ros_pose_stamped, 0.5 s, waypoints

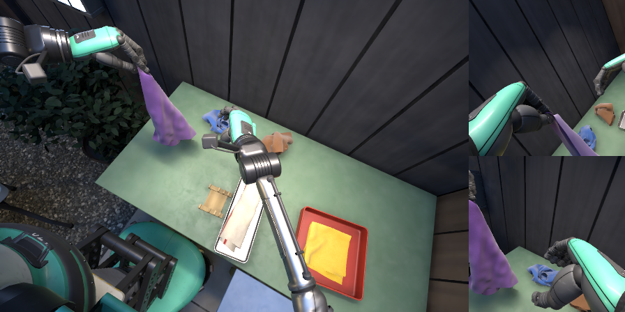R 514 -150 1069, 8 58 -81, 95 20 24, 63, tips 15 8 124, 21 86 125, 4 85 125, -13 86 121, -27 88 109. L 513 62 1176, 35 -41 -84, -74 43 -52, 0, tips 13 -45 125, 18 -53 126, 3 -48 126, -13 -47 121, -27 -49 109. Base. Camera 238 -305 1560, 41 15 -90, 45 -89 5
right_pose: {position: {x: 0.5135, y: -0.1501, z: 1.0695}, orientation: {x: -0.570, y: -0.762, z: -0.270, w: 0.149}}
right_gripper: {position: 0.0630}
right_thumb: {thumb_x: 0.0148, thumb_y: 0.0077, thumb_z: 0.1245}
right_index: {index_x: 0.0212, index_y: 0.0858, index_z: 0.1254}
right_middle: {middle_x: 0.0037, middle_y: 0.0855, middle_z: 0.1254}
right_ring: {ring_x: -0.0128, ring_y: 0.0860, ring_z: 0.1214}
right_little: {little_x: -0.0270, little_y: 0.0882, little_z: 0.1090}
left_pose: {position: {x: 0.5130, y: 0.0619, z: 1.1756}, orientation: {x: -0.458, y: 0.843, z: -0.277, w: 0.058}}
left_gripper: {position: 0.0000}
left_thumb: {thumb_x: 0.0133, thumb_y: -0.0446, thumb_z: 0.1249}
left_index: {index_x: 0.0179, index_y: -0.0534, index_z: 0.1263}
left_middle: {middle_x: 0.0032, middle_y: -0.0483, middle_z: 0.1256}
left_ring: {ring_x: -0.0128, ring_y: -0.0470, ring_z: 0.1211}
left_little: {little_x: -0.0271, little_y: -0.0491, little_z: 0.1087}
base: {forward: 0.0000, left: 0.0000, turn_left: 0.000}

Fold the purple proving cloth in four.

right_pose: {position: {x: 0.5071, y: -0.1521, z: 1.0304}, orientation: {x: -0.540, y: -0.722, z: -0.305, w: 0.306}}
right_gripper: {position: 0.0625}
right_thumb: {thumb_x: 0.0152, thumb_y: 0.0069, thumb_z: 0.1247}
left_pose: {position: {x: 0.5098, y: 0.0656, z: 1.1774}, orientation: {x: -0.444, y: 0.850, z: -0.272, w: 0.077}}
left_thumb: {thumb_x: 0.0175, thumb_y: -0.0693, thumb_z: 0.1145}
left_index: {index_x: 0.0195, index_y: -0.0363, index_z: 0.1192}
left_middle: {middle_x: 0.0044, middle_y: -0.0411, middle_z: 0.1214}
left_little: {little_x: -0.0270, little_y: -0.0490, little_z: 0.1087}
base: {forward: 0.0001, left: -0.0001, turn_left: 0.000}
